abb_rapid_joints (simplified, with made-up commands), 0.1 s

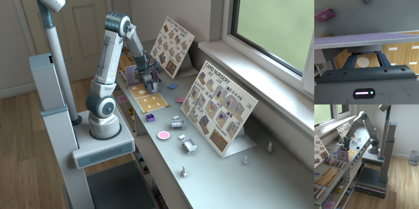R joints -23 21 19 127 -24 29 62, 390 251 743, 14 1 -99, 0 -100 -1, 55. Torso joints 341. Base. Camera -110 -1229 1710, 29 77 -57, 92 -38 -5
MoveAbsJ [-23.1,21.0,19.2,126.6,-24.4,29.4,61.8], v10, fine, tool0;
g_MoveTo 55.3;
Set_torso [340.8];
Set_base [0.0,0.0,0.0];

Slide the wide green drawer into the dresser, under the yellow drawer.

MoveAbsJ [-28.1,19.9,14.9,128.8,-30.4,25.7,68.8], v200, fine, tool0;
g_MoveTo 51.2;
Set_base [0.0,0.1,0.0];
